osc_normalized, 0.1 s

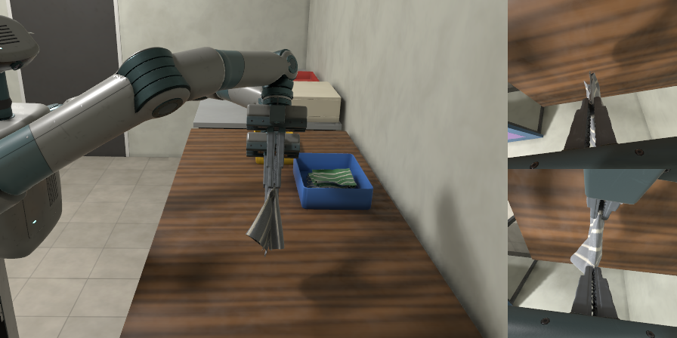R 662 -71 269, -2 -52 -85, 100 -2 -1, 3. L 661 7 192, -2 -71 -70, 100 -2 0, 8. Base. Camera 613 -1010 676, 0 93 -37, 100 1 2

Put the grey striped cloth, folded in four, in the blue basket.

[-0.003, -0.022, -0.001, -0.079, 0.003, 0.000, 0.98, -0.005, -0.041, -0.024, -0.073, -0.001, 0.000, 0.92, 0.000, 0.000, 0.000]
